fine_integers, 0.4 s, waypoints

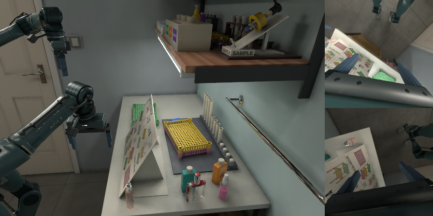R 432 -342 239, 7 15 -99, -90 43 0, 110. L 416 -31 434, 0 0 -100, 0 100 0, 110. Base. Camera 336 -974 670, 47 77 -44, 86 -52 0
43238,-34184,23936,-15984,25402,1347,11000,41581,-3079,43412,4,-31414,12,11000,0,0,0

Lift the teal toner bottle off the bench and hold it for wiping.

43212,-34216,23940,-15980,25396,1358,11000,41523,-3147,43453,2,-31417,-1,11000,871,-4165,125
